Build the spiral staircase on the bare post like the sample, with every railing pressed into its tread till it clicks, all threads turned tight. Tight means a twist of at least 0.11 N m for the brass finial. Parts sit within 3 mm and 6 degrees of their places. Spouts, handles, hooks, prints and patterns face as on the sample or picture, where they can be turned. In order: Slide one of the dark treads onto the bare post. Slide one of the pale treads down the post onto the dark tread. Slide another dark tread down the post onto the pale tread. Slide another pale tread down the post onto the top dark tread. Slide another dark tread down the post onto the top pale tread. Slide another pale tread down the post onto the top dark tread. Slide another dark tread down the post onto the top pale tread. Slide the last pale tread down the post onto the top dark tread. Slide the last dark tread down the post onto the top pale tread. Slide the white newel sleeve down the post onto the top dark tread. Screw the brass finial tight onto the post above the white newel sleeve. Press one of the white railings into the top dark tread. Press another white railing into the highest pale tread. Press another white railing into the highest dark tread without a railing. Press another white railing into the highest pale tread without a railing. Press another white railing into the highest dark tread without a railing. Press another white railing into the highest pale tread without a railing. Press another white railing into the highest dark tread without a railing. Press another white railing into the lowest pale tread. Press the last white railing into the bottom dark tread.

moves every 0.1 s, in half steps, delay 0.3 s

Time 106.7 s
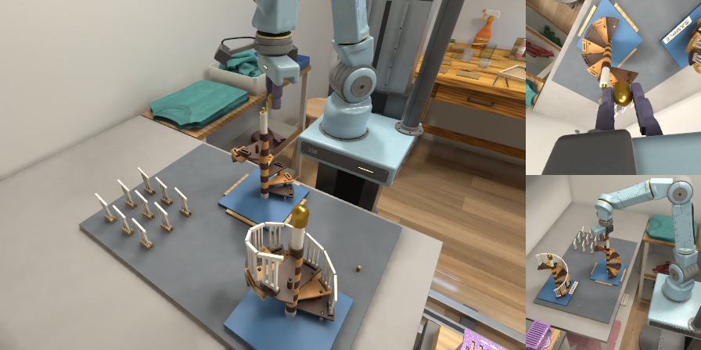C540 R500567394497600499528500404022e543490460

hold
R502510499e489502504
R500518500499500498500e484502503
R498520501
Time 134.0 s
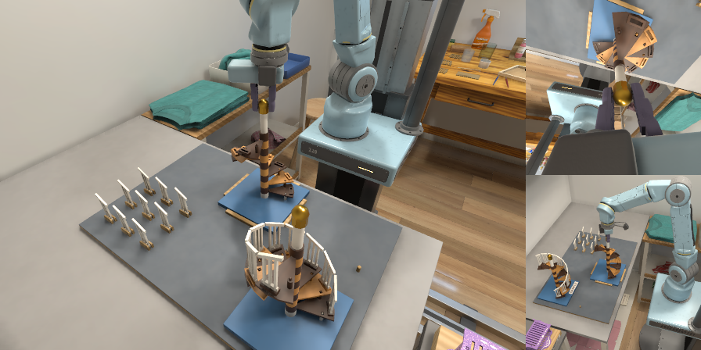C540 R501574393499600500404499529022e544490455

R492500494503604501500
R491500497502604499500
R491500499500602500500
R492500501501604502500
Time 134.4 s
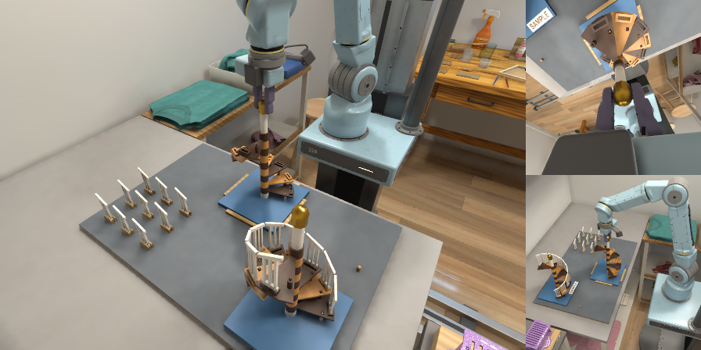C540 R500574392500600501451499587022e544491452

R492500503503604501500
R491500505502604499500
R494500506502604499500
R494500508502606499500
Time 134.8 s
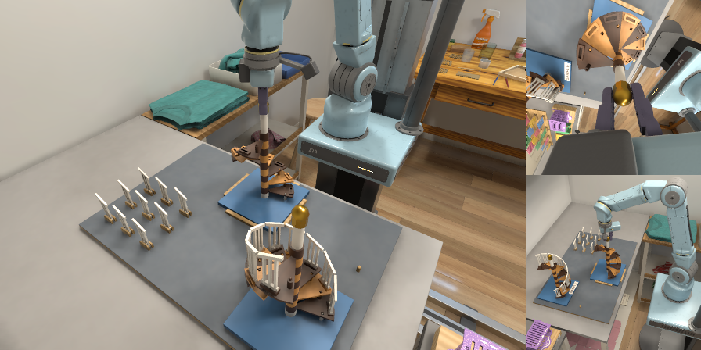C540 R498574391500600501526499596022e545491451

R497500509502604499500
R497500509500604500500
R499500511500604500500
R501500510500604500500
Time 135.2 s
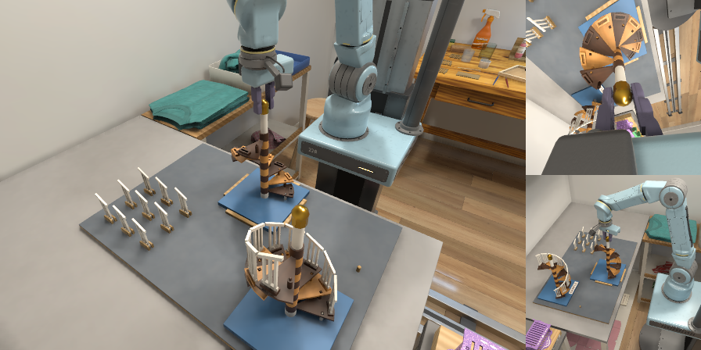C540 R496574393501600500587499549022e546491450

R503500509500602500500
R505500509502596499500
R504500507502576499500
R504500505500552500500
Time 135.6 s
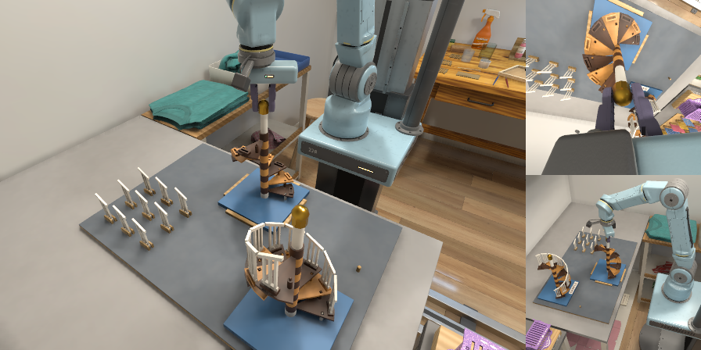C540 R496574395500600500597499474022e548491450

R503500503500528500500
hold
hold
R500500500500500500510
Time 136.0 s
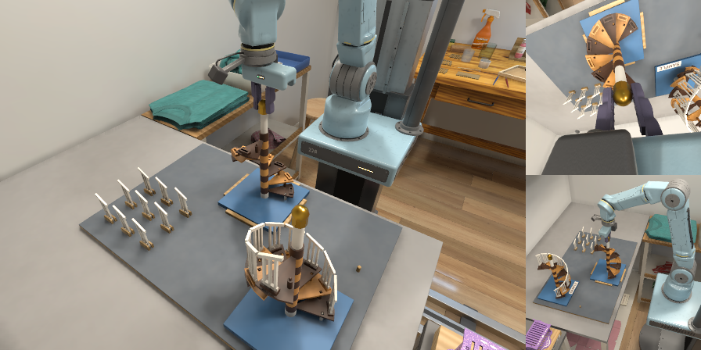C540 R497574396501600499572499431022e550490450

hold
hold
hold
hold
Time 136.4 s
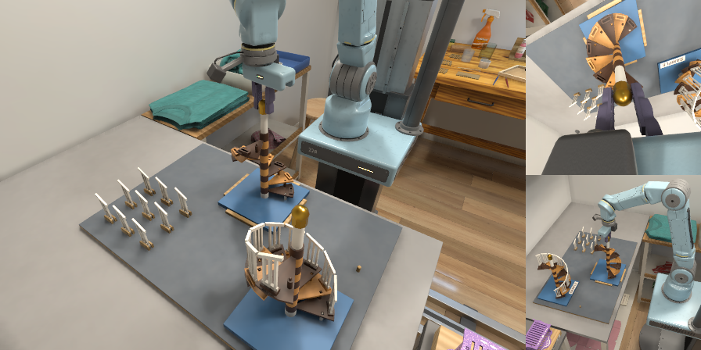C540 R497574396500600499571499429025e550490450

R498500501501494502500
R495500504501488502500
R492500501501468502500e492502507
R492500496500442500500
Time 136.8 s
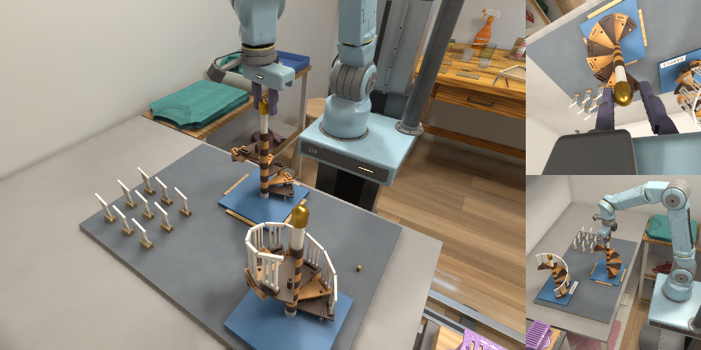C540 R497574396500600500571499430032e550490450

R493500492500418500500
R497500486498404501500
R499500485498400501500
R500500487500396500500
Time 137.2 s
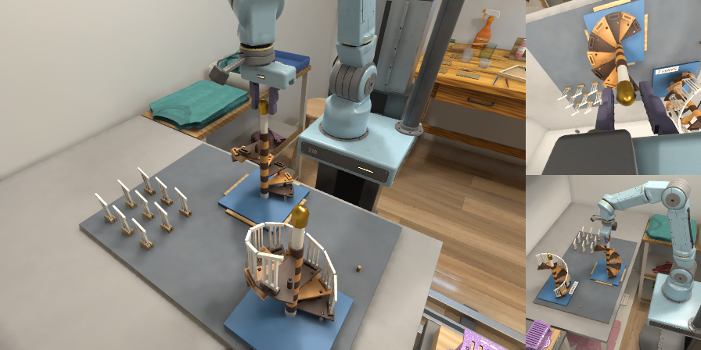C540 R495574396500600500590500456032e548491451

R502500487500394500500
R504500488500396500500
R509500489500396500500
R511500490500394500500
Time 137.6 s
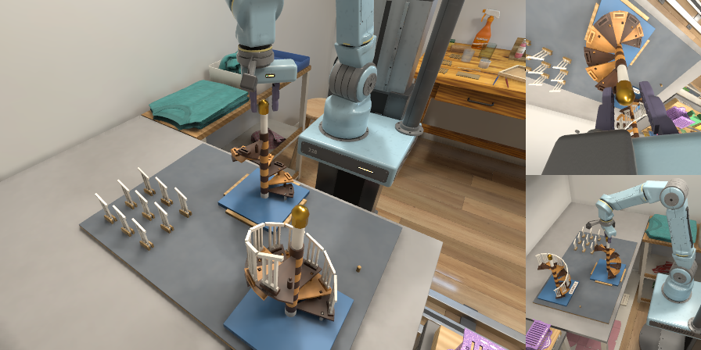C540 R495574393500600499595501530032e545491450

R512500492500392500500
R513500496500394500500
R514500497499396498500e493498511
R515500501500396500500e494498513
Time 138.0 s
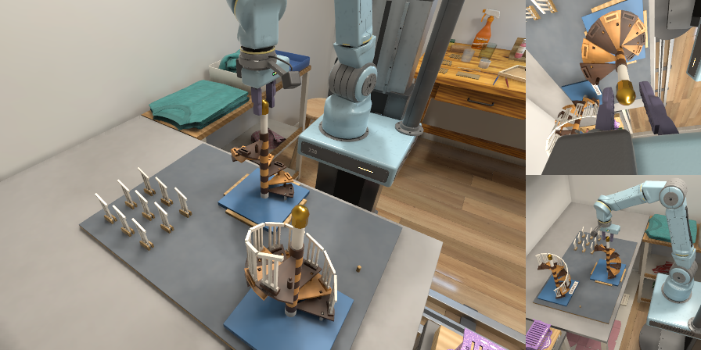C540 R497574391500600499545501589032e544492450

R512500504500396500500
R513500506500396500500
R511500509498398501500
R509500509498396501500
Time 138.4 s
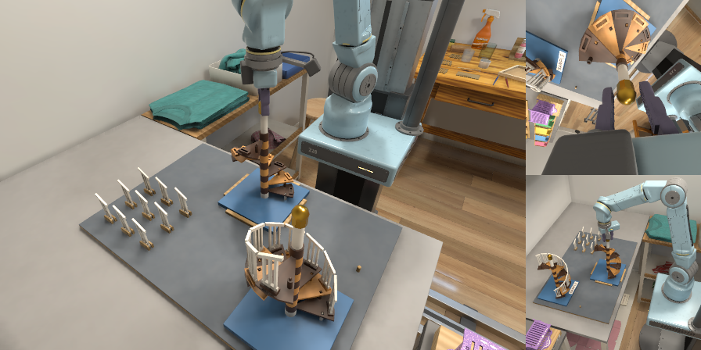C540 R500574391501600500468500595032e543491453

R508500512500398500500
R504500513500400500500
R503500514500400500500
R500500513500402500500
